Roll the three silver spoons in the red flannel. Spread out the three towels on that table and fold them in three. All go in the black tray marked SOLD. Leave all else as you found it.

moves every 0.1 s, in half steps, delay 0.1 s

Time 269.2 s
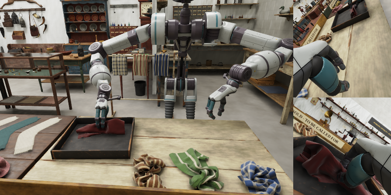C521 R434635496498585447501447415000t522547652i530566654m506566654e403552644 L593619494500600500591500541035t522470653i530415655m506414655e715543557

R500502513512500497500
R498500510510500497500
R501504511511500499500
R501504511513500498500
R500504509513500498500
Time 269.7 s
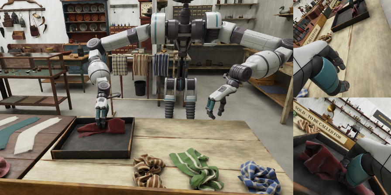C521 R434636499500589455499455411000t522547652i530566654m506566654e400545642 L593619494500600500591500541035t522470653i530415655m506414655e715543557

R499506507515500499500
R501506506518500500500
R501506506518500500500
R501506506516500501500
R498506505513500500500
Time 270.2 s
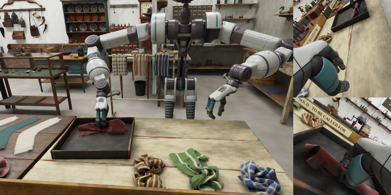C521 R434638502500594467499467406000t522547652i530566654m506566654e399539637 L593619494500600500591500541035t522470653i530415655m506414655e715543557

R500504504511500499500
hold
hold
hold
hold
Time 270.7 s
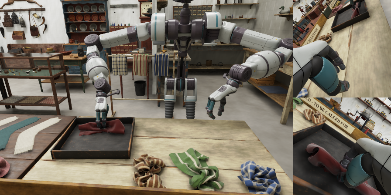C521 R434639503500597474499474403000t522547652i530566654m506566654e398537636 L593619494500600500591500541035t522470653i530415655m506414655e715543557

hold
hold
R499500498505500502500
R500500496512500501500t501509497i499496498m500500499
R500498496513500498500t500497499i499507500m500508500
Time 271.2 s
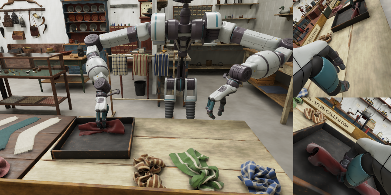C521 R434639503499597477499477403000t522547652i530566654m506566654e398537635 L593619494500600500591500541035t522470653i530415655m506414655e715543557

R501498497511500499500t499488501i500515501m500515501
Rt499485501i500516501m500515501
Ri500514501m500509501
Rt500495500i500510500
Ri500507500
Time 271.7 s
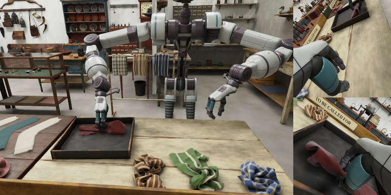C521 R434639503500598483499483402028t521534653i530583655m506582654e398537633 L593619494500600500591500541035t522470653i530415655m506414655e715543557

Ri500501500
Ri500497500
Rt500503500i500499500m500499500
Rt501507499i500497499m500498499
Rt501511498i500496499m500496499
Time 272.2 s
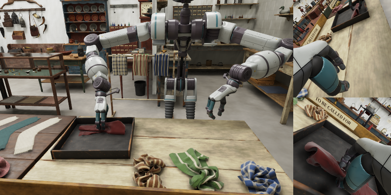C521 R434639502500598483499483402028t521535653i530585654m506582654e398537633 L593619494500600500591500541035t522470653i530415655m506414655e715543557

hold
Rt500505499
Rt500500501
Rt500498501i500501500
Rt500497501
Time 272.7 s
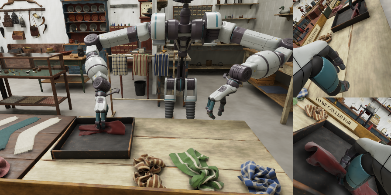C521 R434639502500598483499483402016t522543652i530581654m506578653e398537633 L593619494500600500591500541035t522470653i530415655m506414655e715543557

Ri500501501m500500501
Rt499497501i500501501
hold
hold
R500492500
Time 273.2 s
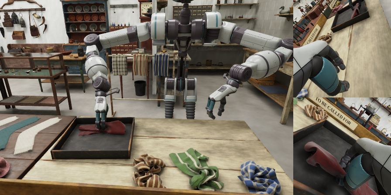C521 R434639502500598483499483402021t521539653i530582654m506578654e398537633 L593619494500600500591500541035t522470653i530415655m506414655e715543557

R500484500
R500476500m500499500
R500474500t500495500m500504500
R500470500
R500470500
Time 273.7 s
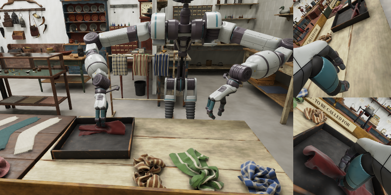C521 R434633502500598483499483402024t521537653i530582654m506580654e398534634 L593619494500600500591500541035t522470653i530415655m506414655e715543557

R500472500
R500474500
R504476498502500499500
R512478497502504499500
R525478497502508499500
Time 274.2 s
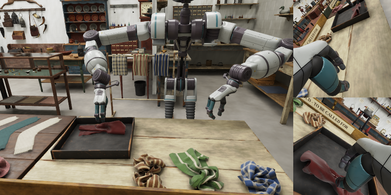C521 R434627502500599483499483401028t521534653i530582654m506582654e397530635 L593619494500600500591500541035t522470653i530415655m506414655e715543557

R536478496504510500500
R546478493506512499500
R556480491506516499500e505522473
R562480490506518499500
R565478488508520498500
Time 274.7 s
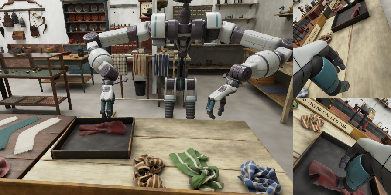C521 R446620501499599487486487402028t521534653i530582654m506582654e398533631 L593619494500600500591500541035t522470653i530415655m506414655e715543557

R569484491510520497500
R570482488508520498500
R566482490507520501500
R565484491507518501500
R560486491508518498500
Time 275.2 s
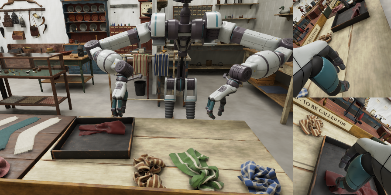C521 R464615498499600495468495405028t521534653i530582654m506582654e402546619 L593619494500600500591500541035t522470653i530415655m506414655e715543557

R556488491508516498500
R545488492506512499500
R535490494504510500500
R521494497
Re502500490
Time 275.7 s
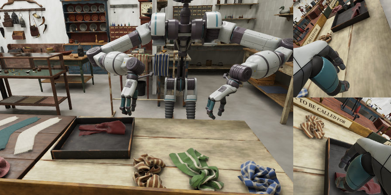C521 R477612496501600500456500410028t521534653i530582654m506582654e408557606 L593619494500600500591500541035t522470653i530415655m506414655e715543557

hold
R498500501500500500500
hold
B500498500
B500493500
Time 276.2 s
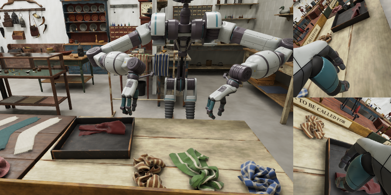C521 R477612496500600500456500410028t521534653i530582654m506582654e408557605 L593619494500600500591500541035t522470653i530415655m506414655e715543557

B500488500
B500483500
B500478500
B500473499
B500470499
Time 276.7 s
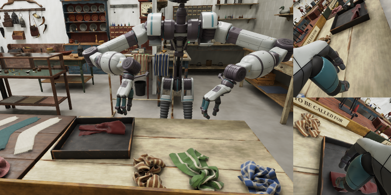C521 R470612497500600500456500410028t521534653i530582654m506582654e401557606 L586619495500600500591500541035t522470653i530415655m506414655e708543558

B500467500
B500465500
B500464500
B500464499
B500464499
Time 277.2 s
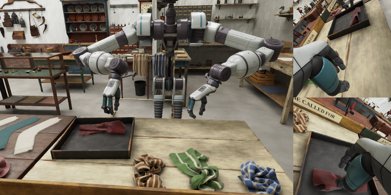C521 R450612500500600500456500410028t521534653i530582654m506582654e383557608 L565619497500600500591500541035t522470653i530415655m506414655e690543559

B500465499
B500466500
B500469500
B500472500
B500476500
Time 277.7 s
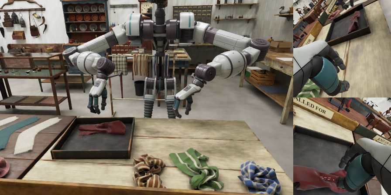C521 R431612502501600500456500410028t521534653i530582654m506582654e364557610 L546619499500600500591500540035t522470653i530415655m506414655e671543561

B500481500
B500486500
B500490500
hold
hold
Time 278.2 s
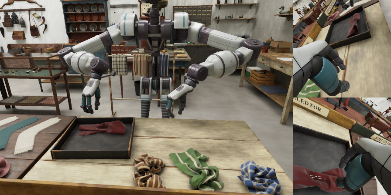C521 R423612503501600500456500410028t521534653i530582654m506582654e355557611 L538619500500600500591500540035t522470653i530415655m506414655e661543562

hold
hold
hold
hold
R497502499500492500500t500499500i500501500m500501500 L487500495500502500500
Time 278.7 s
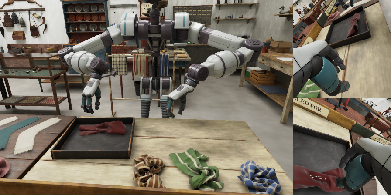C521 R423612503500600500456500410028t521534653i530582654m506582654e355557611 L539619500500600500591500540035t522470653i530415655m506414655e661543562

R496502497500484500500t500497500i500502500m500503500 L476500492500504500500t500503500i500497500m500498500
R493504495500480500500 L470500488500504500500
R493504495500476500500 L467500487500504500500
R493504495499474498500 L460502486500506500500
R490502494499472498500 L459502484500506500500
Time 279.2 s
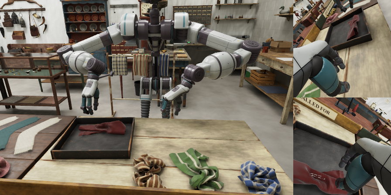C521 R422613502500600500472500404033t521531653i530584655m506585654e353554614 L531619497500600500593500537040t522472653i530412655m506412655e657545557

R490504494499470498500 L455500484500508500500
R492504493499470498500 L453500481500508500500
R490504494500468500500 L450500480500506500500
R490504494500466500500 L450500480500506500500e459504462
R489504492499464498500 L448500481500508500500
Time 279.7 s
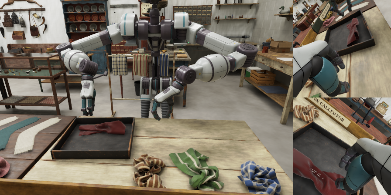C521 R419614500499600500501500400033t521531653i530584655m506585654e350549618 L518619493500600500595500531040t522472653i530412655m506412655e647549548

R489504492501464497500 L446500480500508500500
R489504492501464497500 L446500480498508501500
R489506492499462498500 L446500480498508501500
R489506492499460498500 L448502481500508500500
R489506492499462498500 L448502481500508500500
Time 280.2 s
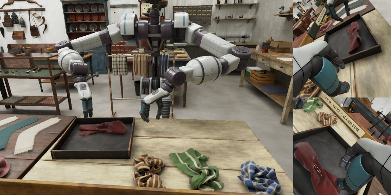C521 R416615498500600500536500407033t521531653i530584655m506585654e349545619 L504619487500600500597500523040t522472653i530412655m506412655e634551538

R489506492500462500500 L449500482500508500500
R489506492500460500500 L448500485500508500500e453500472
R489506492502460499500 L451500486498508501500
R489506492502462499500 L454502487498508501500
R489506492500464500500e508506476 L458502487500506500500
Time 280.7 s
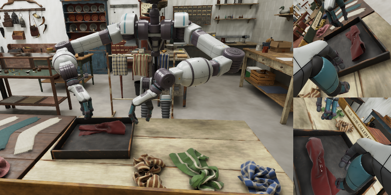C521 R414617496500600500564500423033t521531653i530584655m506585654e350546616 L491619483500600500599500516040t522472653i530412655m506412655e620552531

R492506493500464500500 L461500488500506500500
R492506493500464500500 L463500493500506500500
R493510495500464500500 L467504496500506500500
R493508495500466500500 L470502497
R493506495502468499500 L471502496498504501500
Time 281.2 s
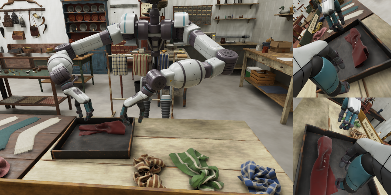C521 R411619494500600500588500452033t521531653i530584655m506585654e353549609 L480620481500600500600500510040t522472653i530412655m506412655e610554526

R495506494502470499500 L472506498498506501500
R495508494500472500500 L473508500500506500500
R496510495501474502500 L473510500500504500500e473500491
R495510498501478502500 L473512500500504500500
R496510497500478500500 L473512500500504500500
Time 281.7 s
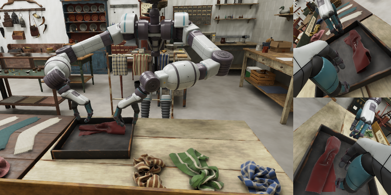C521 R410621492500600500597500477033t521531653i530584655m506585654e356553602 L473622481500600500600500506040t522472653i530412655m506412655e602555524

R496512497500478500500 L475514499500504500500
R499512498500480500500 L475514499500504500500
R499516498501480502500 L477516498500504500500
R497518499501480502500 L478516500500504500500
R499518498500482500500e511504477 L478516500498504501500
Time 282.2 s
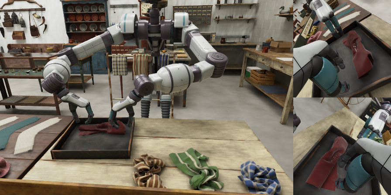C521 R409625492500600500600500497033t521531653i530584655m506585654e360556596 L466626480500600500600500502040t522472653i530412655m506412655e595557523

R499518498500482500500 L480514501498504501500
R497518499500482500500 L482514500
R499518498500484500500 L482512500500502500500
R499518498501484502500 L482514500500504500500
R499518498501486502500 L485514501
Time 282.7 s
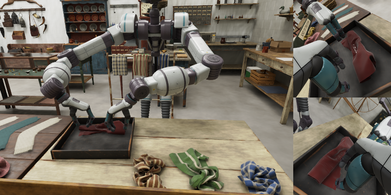C521 R409630492501600500599500514033t521531653i530584655m506585654e363558591 L460630481500600500600500498040t522472653i530412655m506412655e589560522

R499516498500488500500 L487510500500502500500
R497512499500490500500 L488508499500502500500
R497510499500492500500 L490506498
L494504501
R501502502501498502500
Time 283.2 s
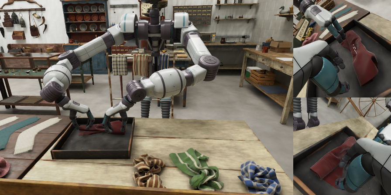C521 R408633491501600500597500524033t521531653i530584655m506585654e366560588 L457632480500600500600500497040t522472653i530412655m506412655e585561522

hold
R502500499
L500502500
R500506500 L500506500500502500500
R500512500 L500510500e498498501
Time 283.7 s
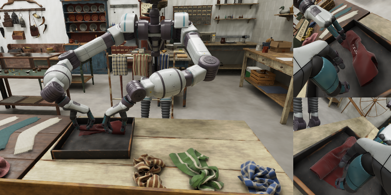C521 R408633491500600500597500524033t521531653i530584655m506585654e366560587 L457633480500600500600500497040t522472653i530412655m506412655e584562522

R502516499 L499516503e498502501
R502516499 L501518502e499506503
R503520501 L502524504
R504518498 L501520502500502500500
R504518498 L501518502
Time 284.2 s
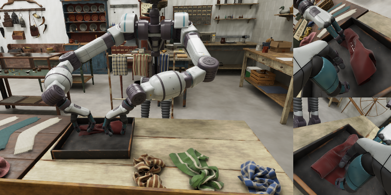C521 R409638491500600500597500524033t521531653i530584655m506585654e367561587 L457637481500600500600500496040t522472653i530412655m506412655e584563523

R503518501 L501518502
R501512502 L500512500
R500508500 L501508502
hold
L500502500
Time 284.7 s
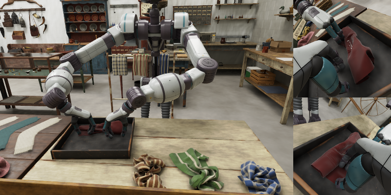C521 R409641491500600500597500524033t521531653i530584654m506585654e369563586 L457641482500600500600500495040t522472653i530412655m506412655e583565524

L499500503
R500502500 L500500504500502500500
L502500508
L501500511
L501500515
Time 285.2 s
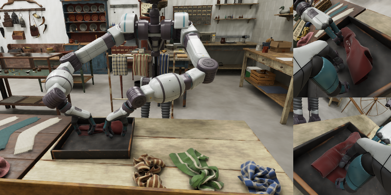C521 R409641491500600500597500524033t521531653i530584654m506585654e369563586 L457641483500600500600500494040t522472653i530412655m506412655e583565524

Ri500501500 L500500518500502500500
L501500520
L500500522500504500500
L500500522
L502500521500502500500e509496500
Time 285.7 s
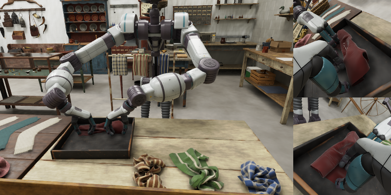C521 R409641491500600500597500524034t521531653i530585654m506585654e369563586 L458641488500600500600500492040t522472653i530412655m506412655e586566525

L502500521500502500500e509496500
Rm500499500 L501500520e509498500
L501502520500502500500
R500500500 L502500517500502500500
L500498513
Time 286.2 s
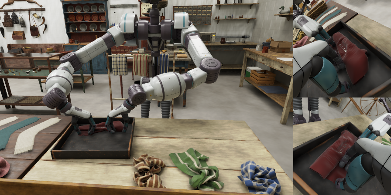C521 R409641491500600500597500524033t521531653i530585654m506584654e369563586 L458641493500600499600500490040t522472653i530412655m506412655e588566525

L501500511502502499500
Rm500501500
hold
L498500501
hold
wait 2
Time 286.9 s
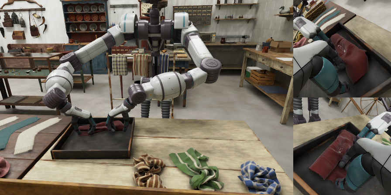C521 R409641491500600500597500524034t521531653i530585654m506585654e369563586 L458641495501600500599499489040t522472653i530412655m506412655e588566525

L501490497
L502480495
Rm501500501 L504472494
L505470496
Rm500499500 L505468496
Rm499500500 L507472497
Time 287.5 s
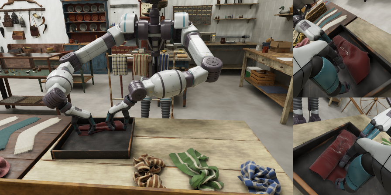C521 R409641491500600500597500524034t521531653i530585654m506585655e369563586 L459635494500600500599500489040t522472653i530412655m506412655e590563524

L513478500500494500500
L522480505501488502500e532484502
L531482509501482502500
L540484514500474500500
L543488519500470500500
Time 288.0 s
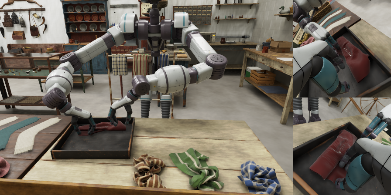C521 R409641491500600500597500524034t521531653i530585654m505585655e369563586 L463629495500600500600500498040t522472653i530412655m506412655e597559524

L542486517500470500500
L537488513500474500500
L529492510500480500500
Rm501501500 L516496506500490500500
hold
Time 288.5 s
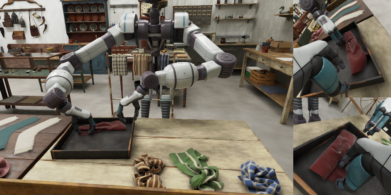C521 R409641491500600500597500524033t521531653i530585654m505584655e369563586 L474626499500600500597500523040t522472653i530412655m506412655e610559529

hold
hold
R500500500501500497500 L498502501500492500500
L496502502500484500500
R500502500501500497500 L495502503500478500500
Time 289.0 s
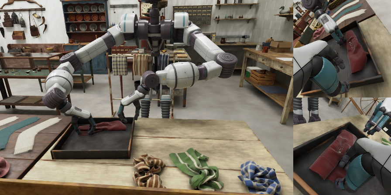C521 R409641491500600500597499524034t521531653i530585654m506585654e369563586 L474626499500600500597500526040t522472653i530412655m506412655e611560529

R500502500500500496500m499500500 L493500503500476500500e495512503
L491502504500474500500e493516503
R498504501501500497500t500501500 L492502502500470500500e490522507
Rt501501500 L493502503500468500500e488528508
L493504503497466499500e484528508
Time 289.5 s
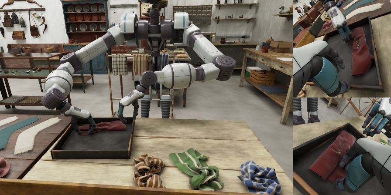C521 R409641491503600500597497524034t521531653i530585654m505585654e369564586 L473626500500600501588500548040t522472653i530412655m506412655e609564531

R500504500 L490504503497464499500
L487500502498464501500
L488504503500464500500
Rt501501501 L490504503499462498500
L490502503499462498500
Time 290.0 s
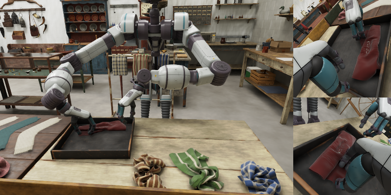C521 R409641491503600501597497524034t521531653i530585654m505585654e369564586 L470627501499600501567500574040t522472653i530412655m506412655e604573533

L489502505499462498500e462526503
L489502505499462498500e461524501
L490504503499464498500e460524504
L490504503499466498500e458524505
Rt500501499 L490504503499466498500e458522505
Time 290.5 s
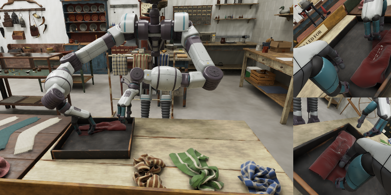C521 R409641491503600500597497524033t521531654i530585654m505585654e369564586 L468628502500600501536499593040t522472653i530412655m506412655e594580535

L489506505499468498500e458520505
L491506504499470498500e461518506
L492504502499474498500e465516506
L493504503500478500500e467514505
L495506503500480500500
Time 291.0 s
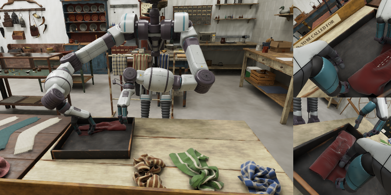C521 R409641491503600501597497524033t521531653i530585654m505585654e369564586 L465628503500600500508500600040t522472653i530412655m506412655e583586537

L495506503499484498500
L496504502499488498500
L496504502500492500500
Rt501500500 L496508502500494500500
L498510501
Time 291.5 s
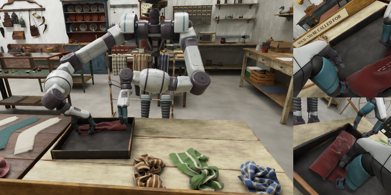C521 R409641491503600501597497524033t521532653i530585654m505585654e369564586 L464630503500600500494500600040t522472653i530412655m506412655e578589538

L499512503
L499514503500498500500
L498516501
L498518501
L499520503500498500500
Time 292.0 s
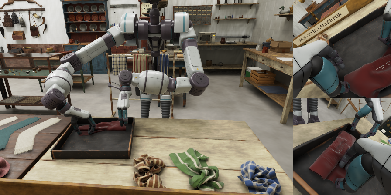C521 R409641491503600501597497524034t521531653i530585654m505585654e369564586 L464633504500600500492500600040t522472653i530412655m506412655e577591540

L499520503
Rt500501501 L500518500e500502500
L500518500
L500518500
L498516501500498500500
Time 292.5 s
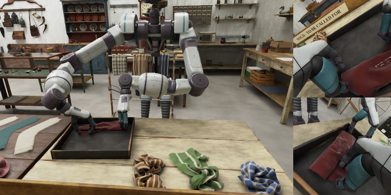C521 R409641491503600501597497524033t521531654i530585654m505585654e369564586 L464638504500600500491500600040t522472653i530412655m506412655e577592541

L498512501
L499510503
hold
Rt501500499 L500504500
hold
